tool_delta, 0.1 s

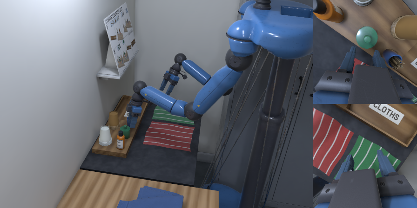R 93 930 1834, -39 90 -20, -50 -2 86, 62. L -97 988 1535, -19 98 -6, -28 0 96, 46. Base. Camera 1101, 2 49 87, 100 -4 0

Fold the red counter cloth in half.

R509490516502494487484 L474496493501498487499 B500500500
